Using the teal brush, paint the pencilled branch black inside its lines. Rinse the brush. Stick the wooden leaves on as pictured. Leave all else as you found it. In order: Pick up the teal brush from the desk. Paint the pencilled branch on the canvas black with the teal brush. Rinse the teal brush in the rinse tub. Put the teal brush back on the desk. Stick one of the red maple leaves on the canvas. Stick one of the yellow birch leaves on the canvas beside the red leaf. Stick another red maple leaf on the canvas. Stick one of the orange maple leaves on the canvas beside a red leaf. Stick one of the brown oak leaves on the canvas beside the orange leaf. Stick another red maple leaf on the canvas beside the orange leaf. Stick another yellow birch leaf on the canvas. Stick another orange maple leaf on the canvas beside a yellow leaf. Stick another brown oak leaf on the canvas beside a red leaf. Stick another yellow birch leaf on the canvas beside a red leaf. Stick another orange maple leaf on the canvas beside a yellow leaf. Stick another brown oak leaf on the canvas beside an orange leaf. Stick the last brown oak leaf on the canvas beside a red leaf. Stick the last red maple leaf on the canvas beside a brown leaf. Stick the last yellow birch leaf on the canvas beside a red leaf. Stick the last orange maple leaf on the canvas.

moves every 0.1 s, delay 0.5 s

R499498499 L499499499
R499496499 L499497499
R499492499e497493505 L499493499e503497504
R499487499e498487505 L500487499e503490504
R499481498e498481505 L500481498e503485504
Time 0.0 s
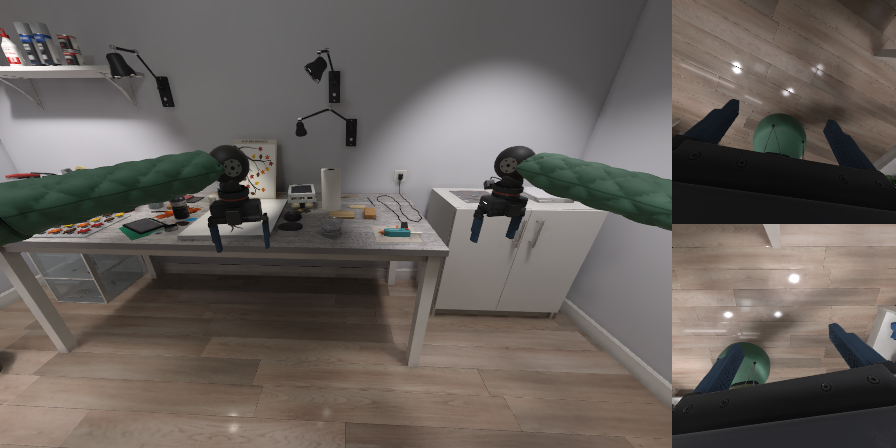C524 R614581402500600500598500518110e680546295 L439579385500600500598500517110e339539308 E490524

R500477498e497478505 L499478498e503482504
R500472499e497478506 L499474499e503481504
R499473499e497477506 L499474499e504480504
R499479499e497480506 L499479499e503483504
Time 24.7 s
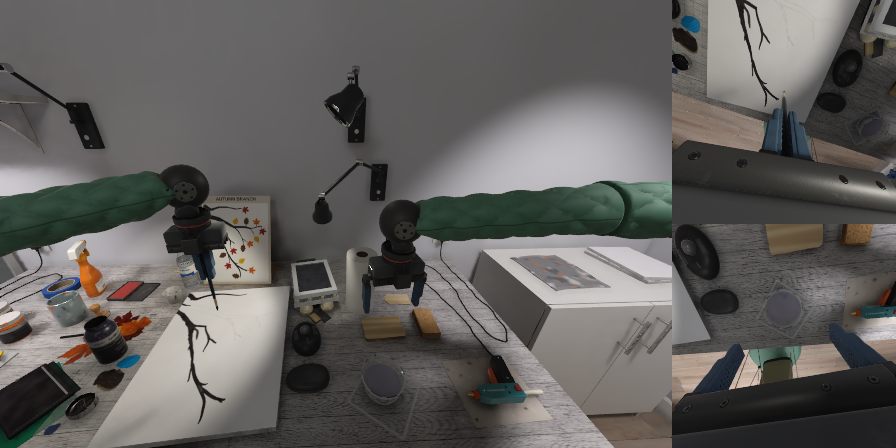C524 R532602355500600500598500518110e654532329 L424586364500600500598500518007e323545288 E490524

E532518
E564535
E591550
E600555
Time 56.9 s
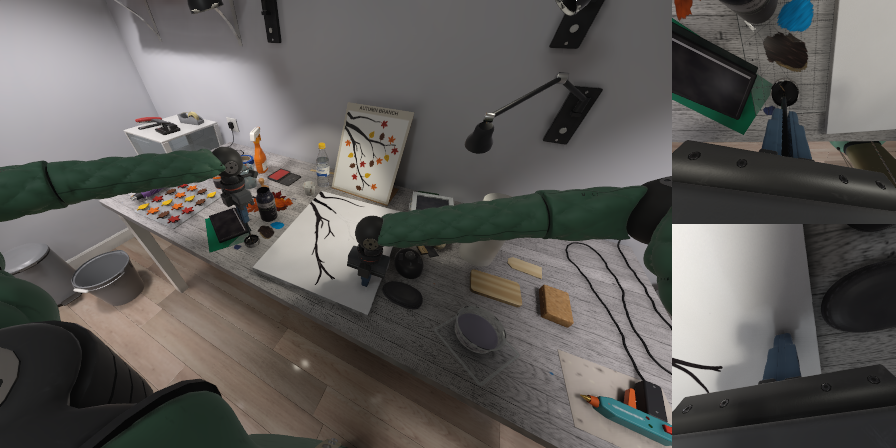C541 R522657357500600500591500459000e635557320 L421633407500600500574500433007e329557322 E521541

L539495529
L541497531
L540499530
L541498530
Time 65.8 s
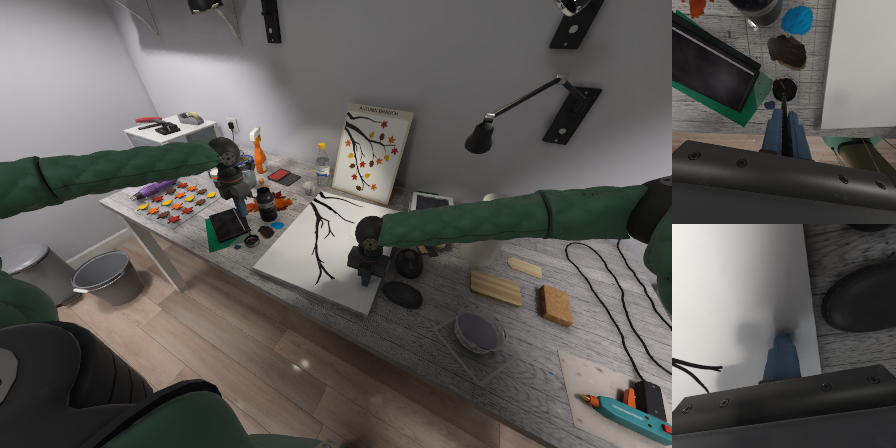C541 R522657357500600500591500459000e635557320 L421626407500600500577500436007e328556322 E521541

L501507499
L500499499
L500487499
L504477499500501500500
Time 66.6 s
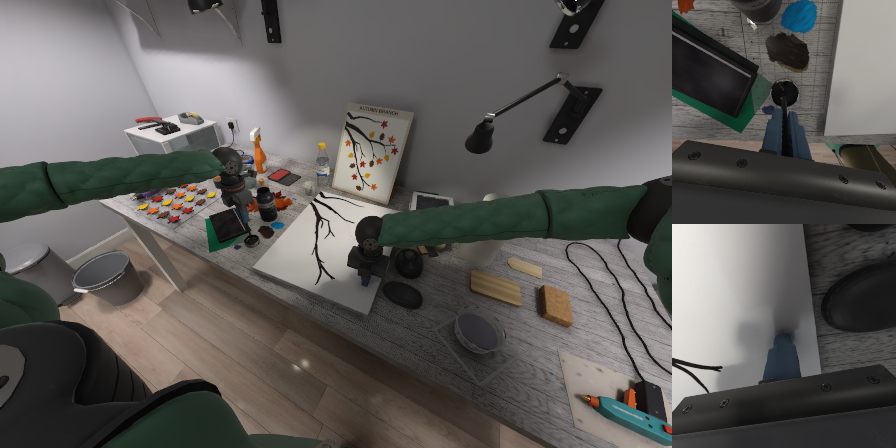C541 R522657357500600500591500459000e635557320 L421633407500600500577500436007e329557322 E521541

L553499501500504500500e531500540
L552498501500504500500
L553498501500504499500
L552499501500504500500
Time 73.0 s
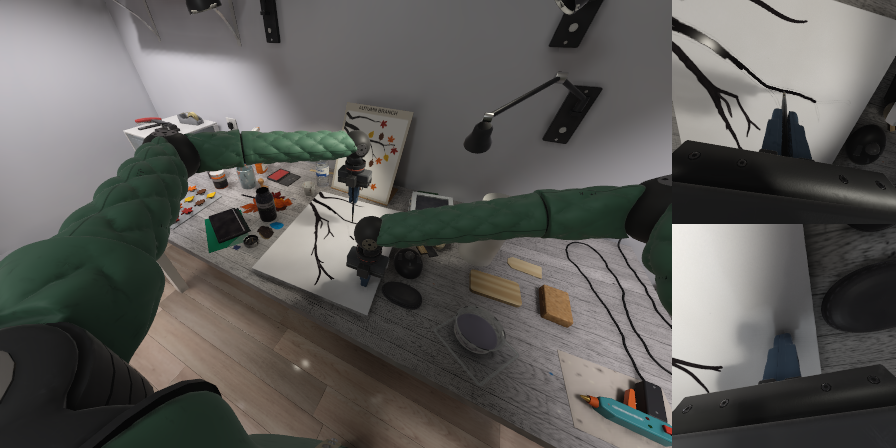C541 R521657357500600500591500459000e633557320 L515630431500600499591500459007e400560380 E521541

L494500502500515501500
L494500502500516501500e505500502
L494500504500517501500
L493499506501516501500
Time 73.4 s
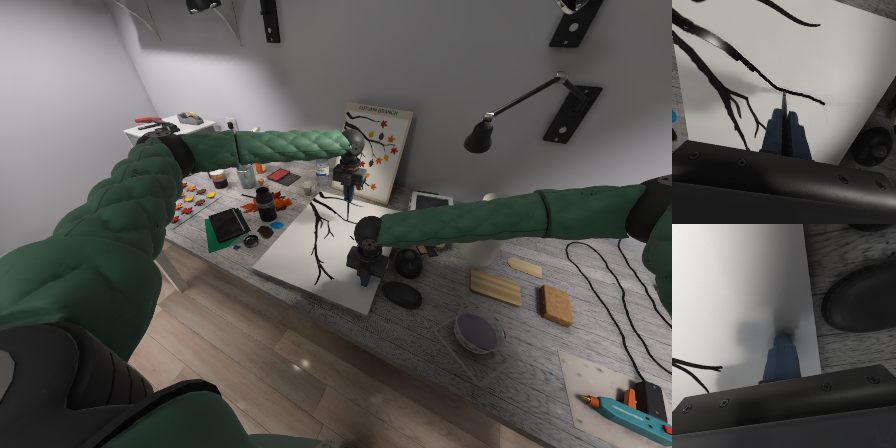C541 R521657357500600500591500459000e633557320 L511630433500600500591500458007e397560379 E521541

L492499508501516501500
L492499508501514501500
L492500509500511500500
L492500509500507500500
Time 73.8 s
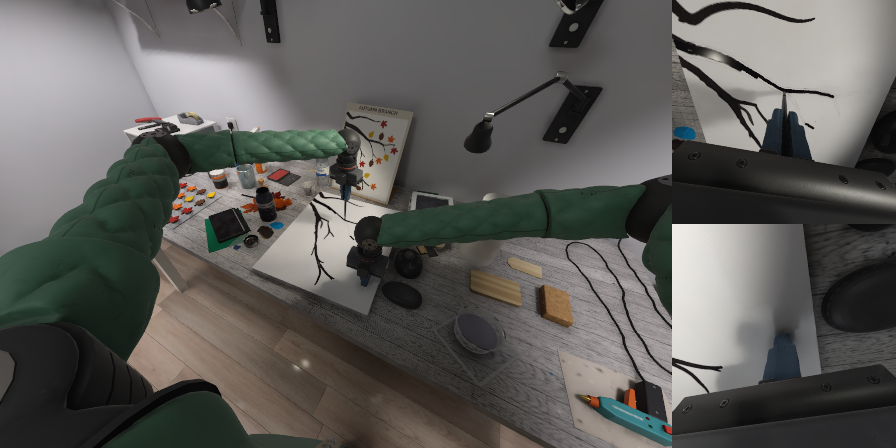C541 R521657357500600500591500459000e633556320 L508630434500600499580500440007e396560378 E521541

L493500508501503501500
L497500504
L499499501501501501500
hold
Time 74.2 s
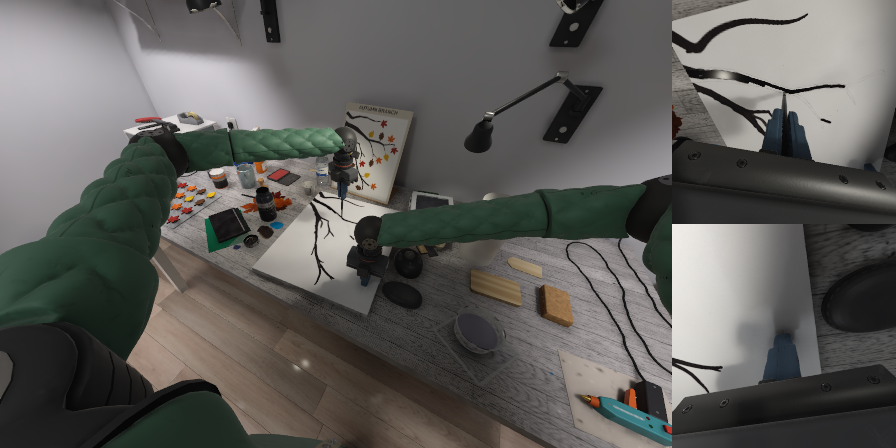C541 R521656357500600500591500459000e633556320 L506630437499600499566500425007e395559378 E521541

hold
L499488498
L495477496e501491501
L479477489e485492494
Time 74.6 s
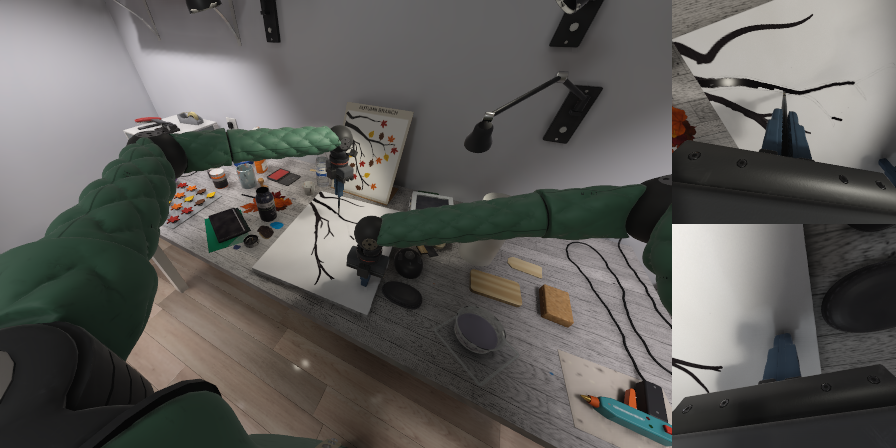C541 R522657357500600500591500459000e634556320 L503630441500600499559500419007e394560378 E521541

L462485482e467497485
L453493479e461498481
L451500478
L451501478
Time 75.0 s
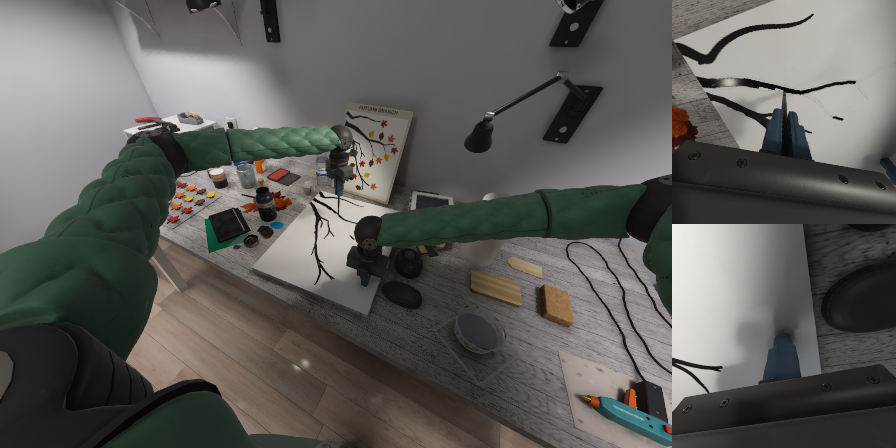C541 R521656357500600500591500459000e633556319 L502629441499600500558500419007e394559377 E521541

L450501477
L452501477
L450501478e464501471
L452501479e467499471
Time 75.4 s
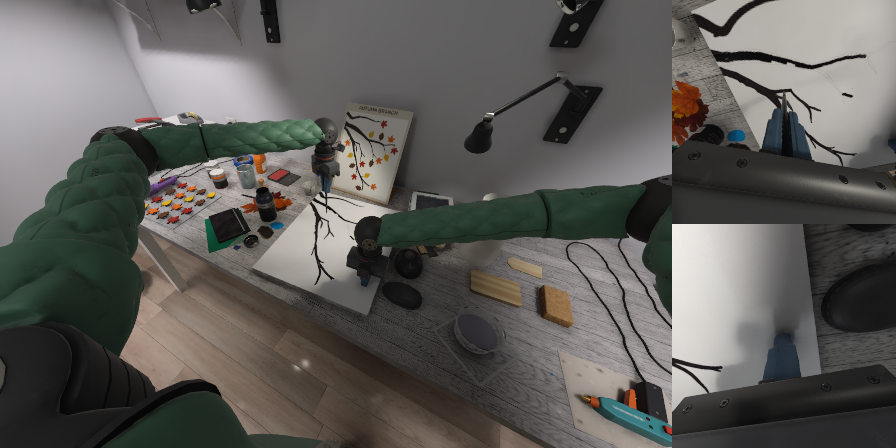C541 R522656357500600500591500459000e634556320 L488622435499600500558501419007e379555371 E521541

L452501478e466499468
L450501477
L451501478
L452501479
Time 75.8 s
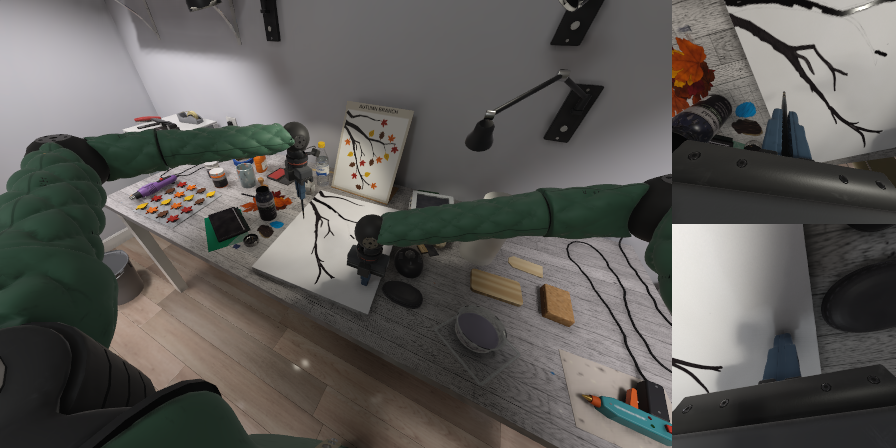C541 R522655357500600500591500459000e634556319 L466623425499600500558501419007e359555357 E521541

L453501479500499500500
L463500483
L473500487
L487499493
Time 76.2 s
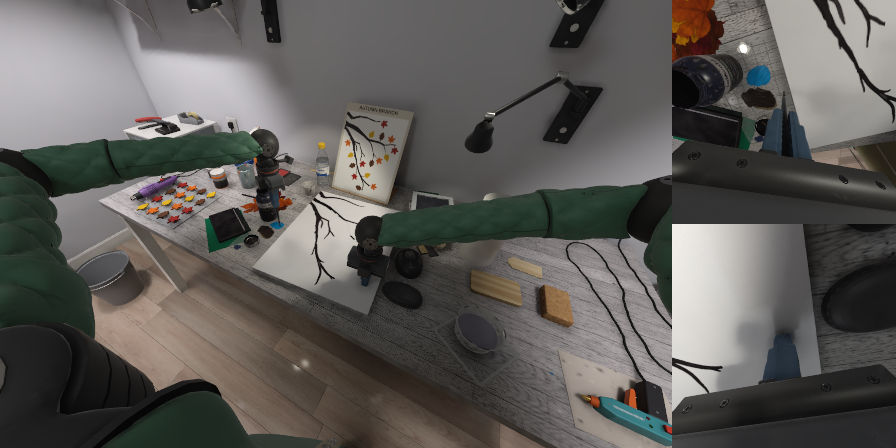C541 R522656357500600500591500459000e634556320 L444625416499600500558501419007e343555341 E521541

hold
hold
L500505499
L500512499
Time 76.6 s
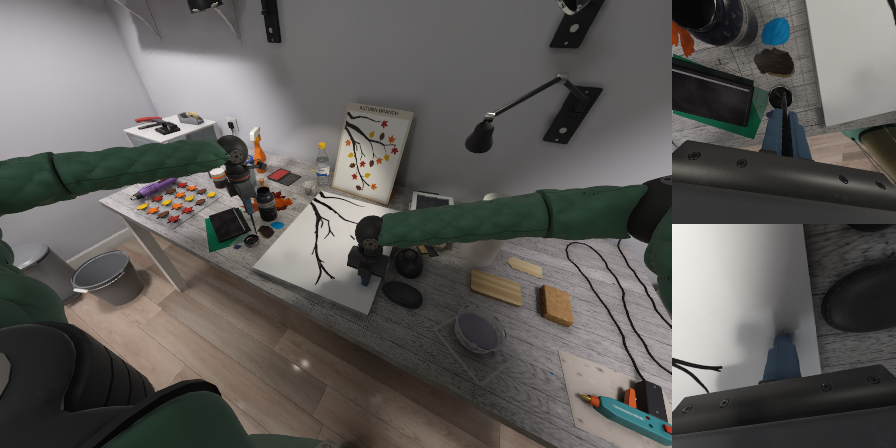C541 R522656357500600500591500459000e635556320 L424626408500600500559500419007e330556325 E521541

L500515499
L500514499
L500507499
L501498499
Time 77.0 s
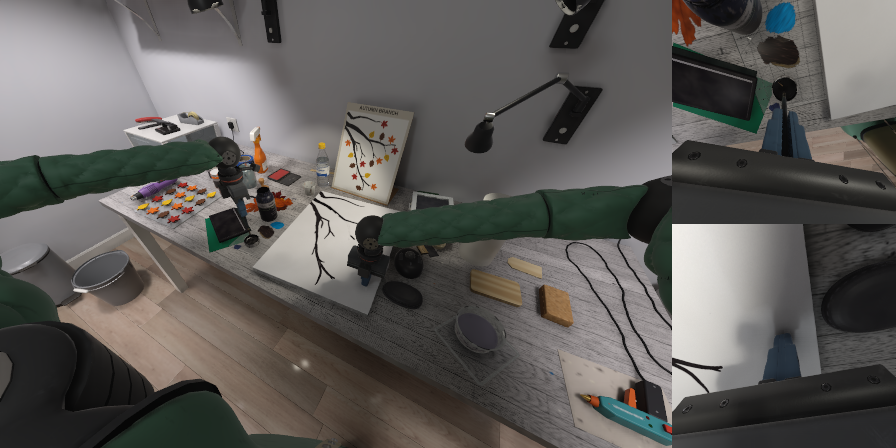C541 R522656357500600500591500459000e635557320 L421626407499600500559500419007e328556322 E521541

L501487499
L503477500
L516475505
L532479512e520497532
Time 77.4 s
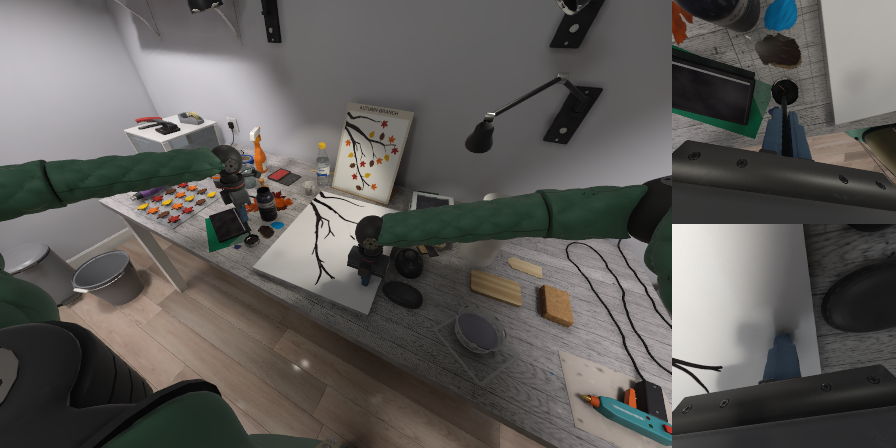C541 R522656357500600500591500459000e635556320 L420632407499600500559500419007e329557322 E521541

L543488517e529498542
L548495519e533501544
L549499519e535500544
L548499519e537500542
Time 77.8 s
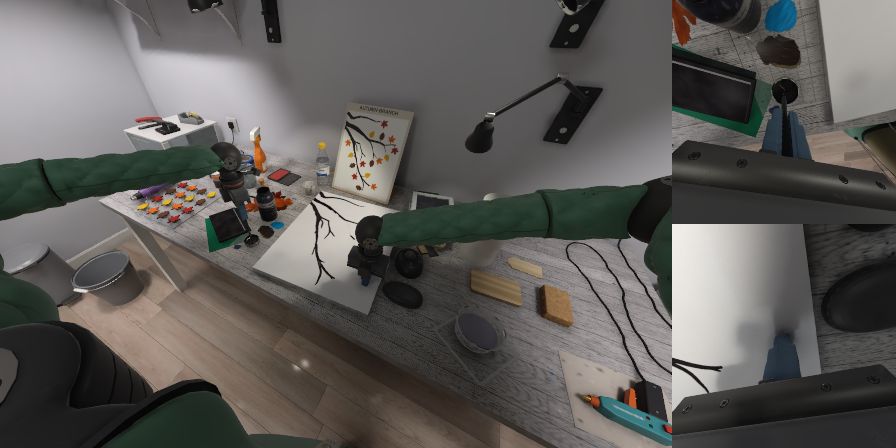C541 R522656357500600500591500459000e635557320 L421628407499600500559500419007e329556322 E521541

L549498520
L549498519
L549498519
L548498519
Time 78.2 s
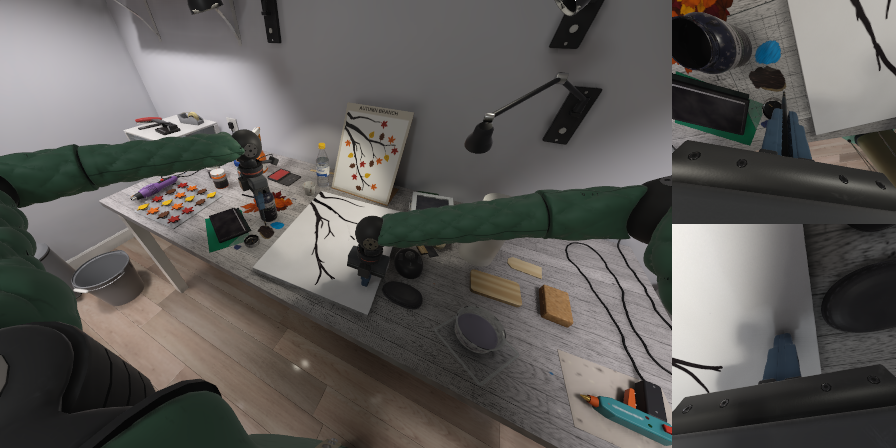C541 R522657357499600500591500459000e635557320 L438623414499600500559500419007e339556337 E521541

L548498519
L549498519e549501533
L548498519e549501530
L549498519e550502528
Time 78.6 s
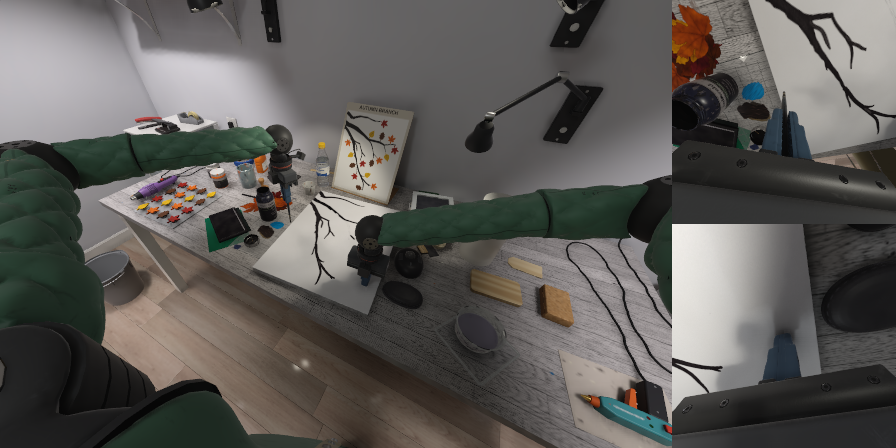C541 R522656357500600500591500459000e634556320 L456623422499600500559500419007e355555353 E521541

L547499519
L545499518
L534503513
L520508507
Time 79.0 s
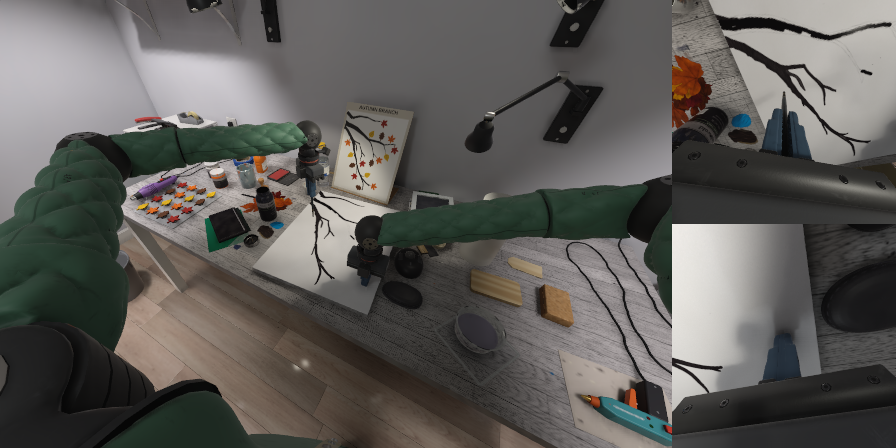C541 R522656357500600500591500459000e634556319 L480623432499600499559500419007e372556367 E521541

L508506502
hold
hold
hold
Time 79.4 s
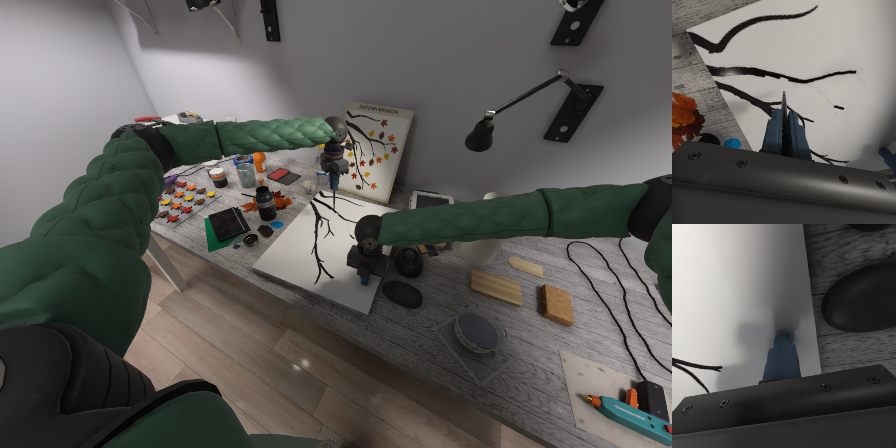C541 R522656357500600500591500459000e634556319 L498623439499600499559500419007e392556377 E521541

hold
L496503495
L492507492
L493508494
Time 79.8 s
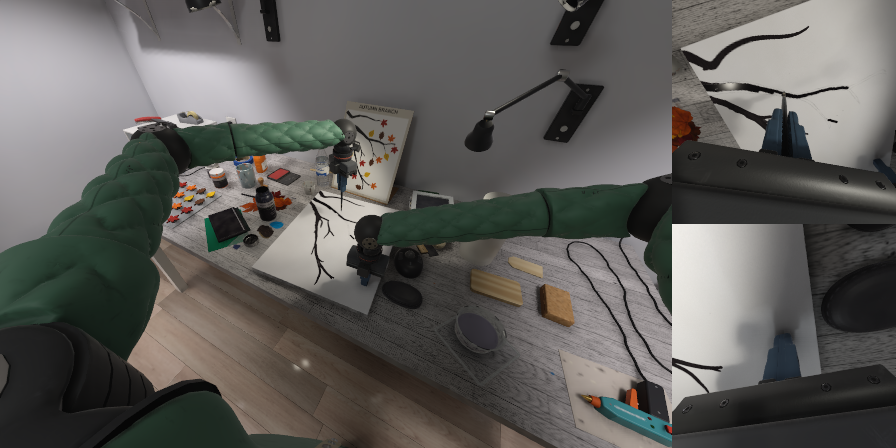C541 R521656357500600500591500459000e633556319 L505625442499600500559500419007e397557378 E521541

L498506497
L501503498
L500500499500499500500
L498500501
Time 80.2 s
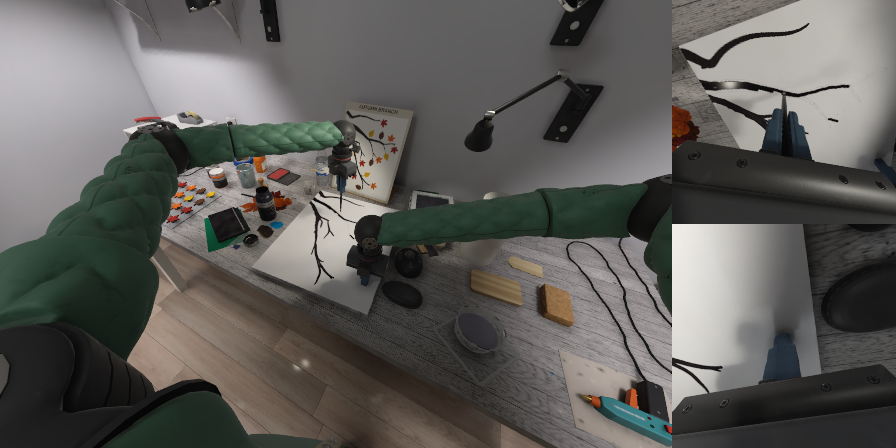C541 R521656357500600500591500459000e633556319 L504627441499600500559500419007e396557378 E521541

L496500504500498500500e506501502
L495500506500496501500
L494500507500494501500
L493500507500493501500
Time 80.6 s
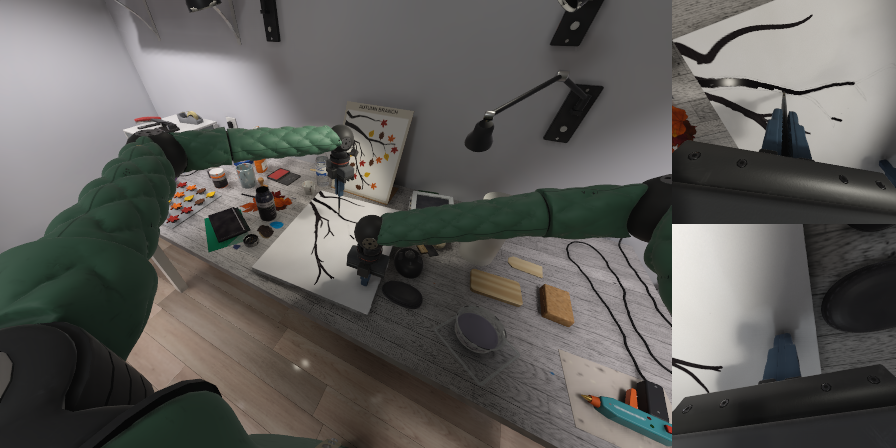C541 R522656357500600500591500459000e634556319 L503629440499600500559501419007e394559377 E521541

L491500508501494501500
L491500509501496501500
L490500509501497501500
L490500509
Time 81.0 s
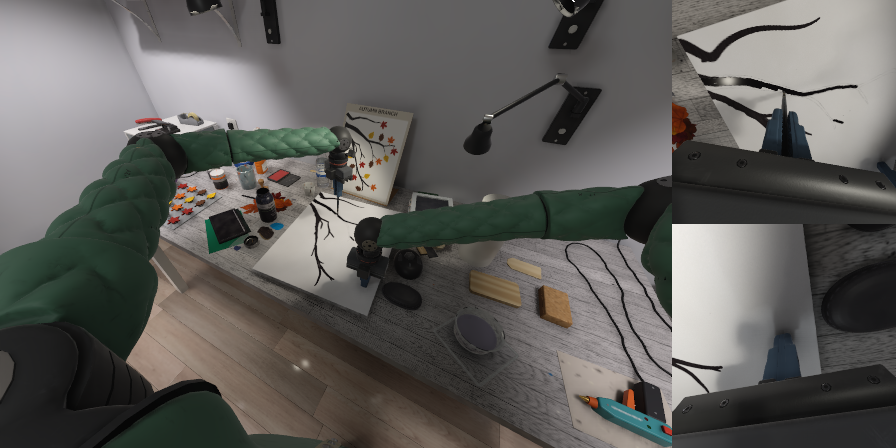C541 R521658357500600500591500459000e633557320 L502631442500600499563499422007e394560377 E521541

L490500509501499501500
L491500508501499501500
L491500508501499501500
L490500509
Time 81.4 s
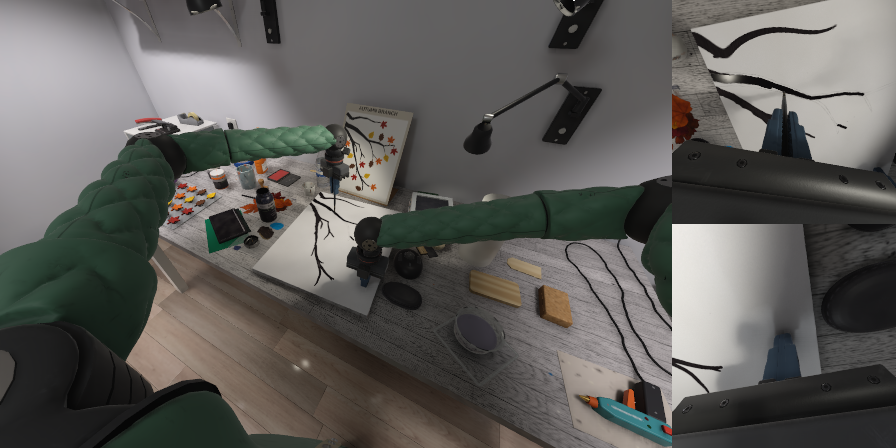C541 R521657357500600500591500459000e633557320 L498631447500600498569499427007e393560377 E521541

L490500509501499501500
L490500509501498501500e504500501
L490500508501497501500
L491499508501495501500
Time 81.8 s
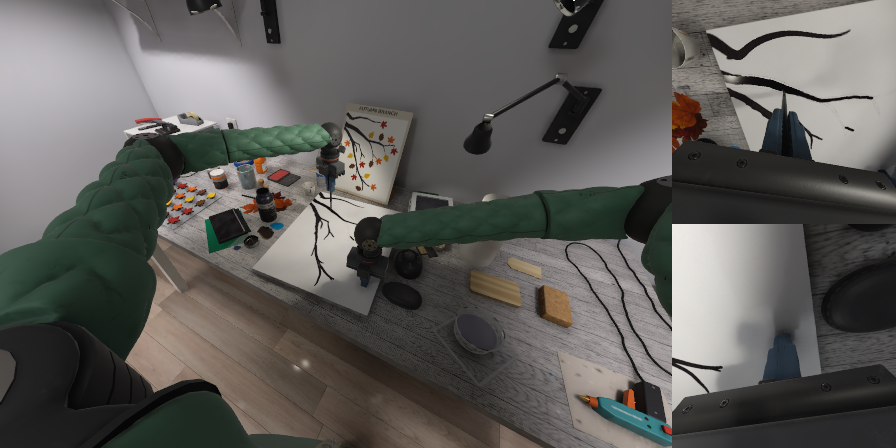C541 R521657357500600500591500459000e633557320 L494631450500600498570499428007e392561377 E521541

L491500507501493501500
L491500506501493501500
L490500506501493501500
L489500507
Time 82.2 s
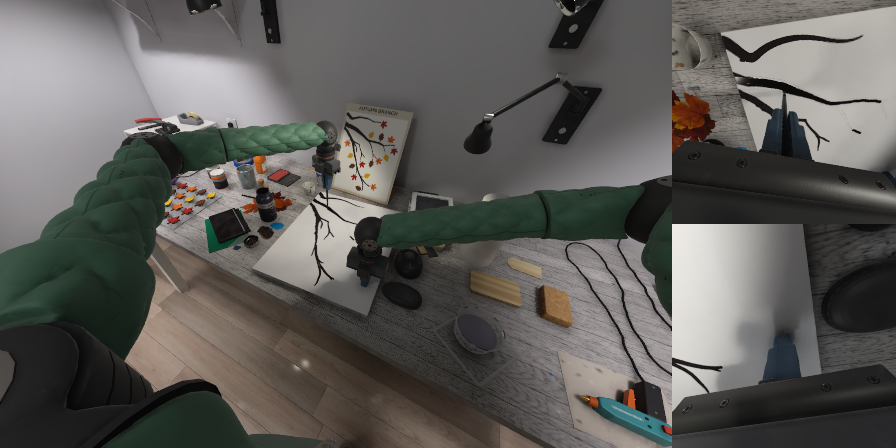C541 R522657357500600500591500459000e633557320 L490630455500600499571499430007e391560376 E521541

L489500507
L489500507
L489500508
L490500507501497501500
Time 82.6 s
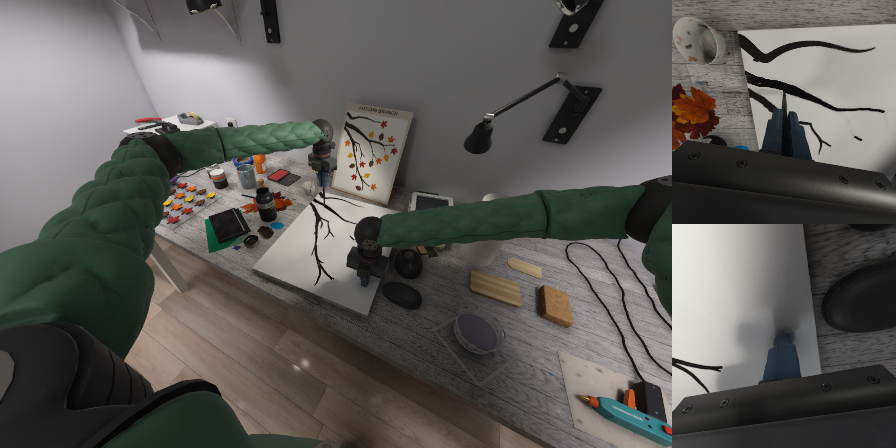C541 R522657357500600500591500459000e633557320 L486630458500600499578499437007e391560376 E521541

L491500506501493501500
L490500506501491501500
L490500505501492502500
L489500505501493502500e507501503
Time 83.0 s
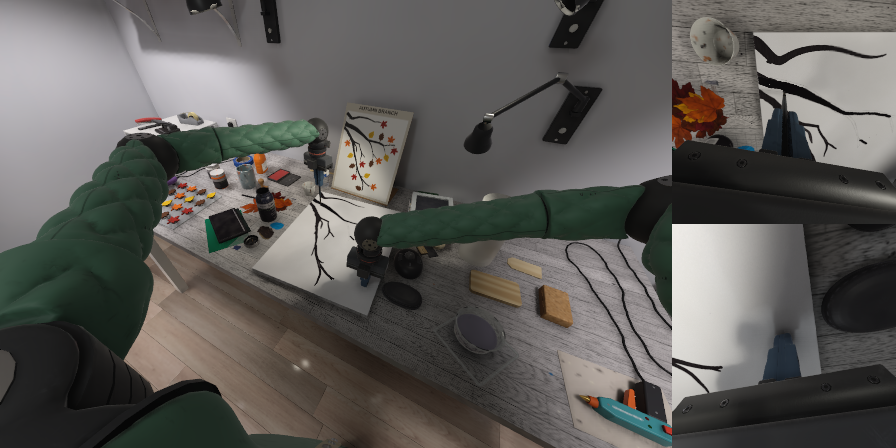C541 R522657357500600500591500459000e633557320 L482630461500600498579499439007e390560376 E521541

L489500505501495501500e506500503
L489500505501496501500
L490500504
L493500502
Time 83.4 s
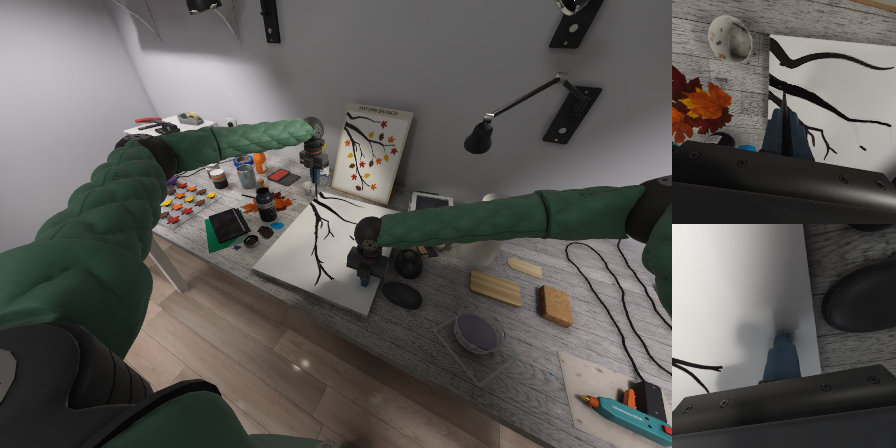C541 R522657357500600500591500459000e634557320 L479630464501600498584499446007e389561375 E521541

hold
hold
hold
L498489498
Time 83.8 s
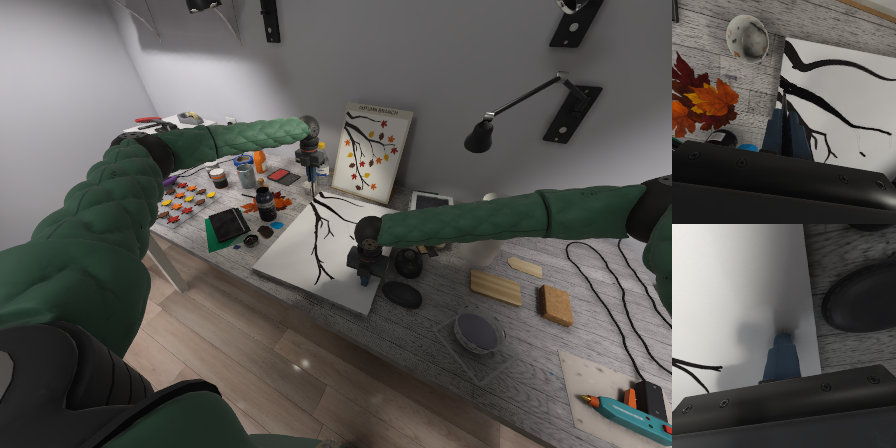C541 R522657357500600500591500459000e634556320 L474630466501600499588499453007e387559375 E521541

L496480495
L488478484500503500500
L478483472500507500500
L470491464500508500500e467497482
L469498462500508500500e467500480
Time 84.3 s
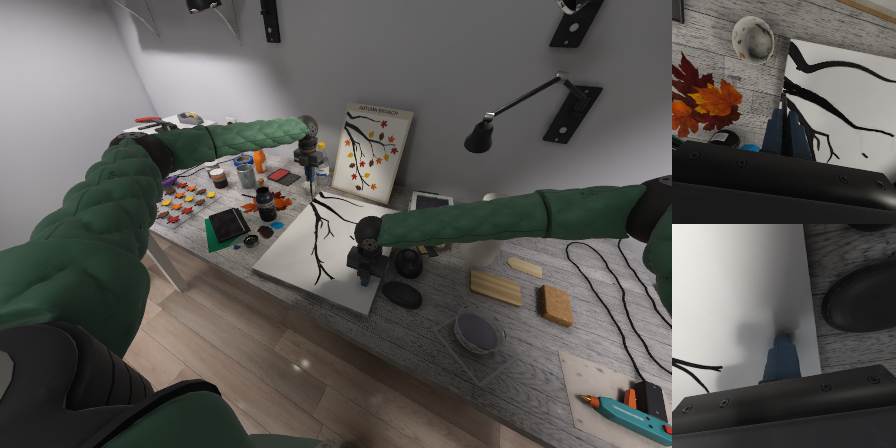C541 R522657357500600500591500459000e634557319 L473630467500600499588499453007e387559374 E521541

L469501461499509500500e468502479
L469501461499509500500e467502476
L468502461499509500500e467502474
L469500462499509500500
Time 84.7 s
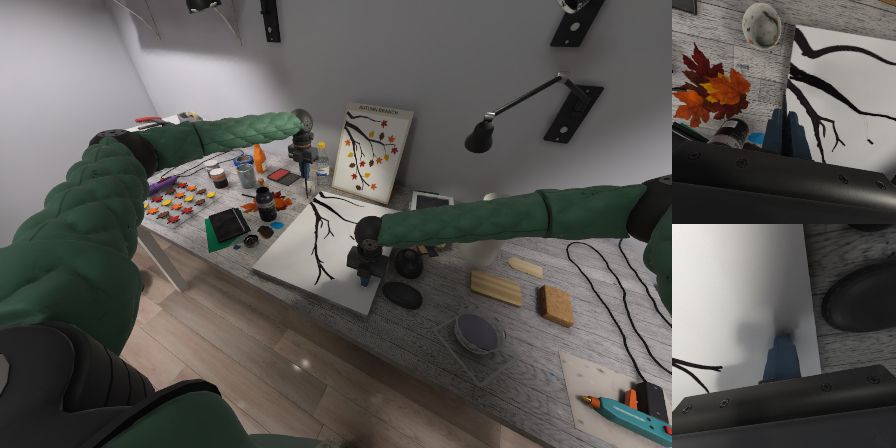C541 R521657356500600500591500459000e633556319 L468624462499600500587500450007e378557370 E521541

L468501461499509500500
L468502461500509500500
L468501461500509500500
L469501462499509500500
